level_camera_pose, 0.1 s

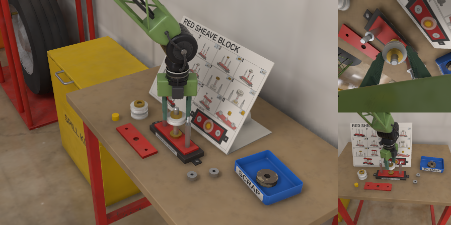R 26 761 1078, 0 100 0, 100 0 4, 56. Base. Camera 857, 0 57 82, 100 -1 0
R507690520500600500600500504056 B500500500

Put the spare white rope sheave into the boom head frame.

R507697519500600500600500504047
